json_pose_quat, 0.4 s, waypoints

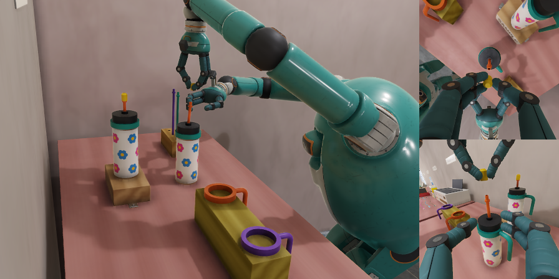R 525 28 223, 27 96 -11, 96 -27 -2, 40, tips 0 -29 145, 12 28 147, -12 28 146. L 538 86 304, 1 0 -100, 95 -31 1, 5, tips 0 12 145, 12 -10 146, -12 -10 147. Base. Camera 360 1142 527, 11 -93 -34, -99 -13 5
{"right": {"position": [0.525, 0.028, 0.223], "rotation": [0.408, -0.599, -0.444, -0.527], "gripper": 0.040, "thumb": [0.000, -0.029, 0.145], "index": [0.012, 0.028, 0.147], "middle": [-0.012, 0.028, 0.146]}, "left": {"position": [0.538, 0.086, 0.304], "rotation": [0.003, 0.809, 0.587, 0.001], "gripper": 0.005, "thumb": [0.000, 0.012, 0.145], "index": [0.012, -0.010, 0.146], "middle": [-0.012, -0.010, 0.147]}, "base": [0.000, 0.000, 0.000]}

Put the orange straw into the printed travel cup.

{"right": {"rotation": [0.409, -0.594, -0.451, -0.526]}, "left": {"position": [0.541, 0.094, 0.276], "rotation": [-0.003, 0.809, 0.587, 0.025], "gripper": 0.000, "thumb": [0.000, 0.005, 0.142], "index": [0.012, 0.000, 0.142], "middle": [-0.012, -0.008, 0.146]}}
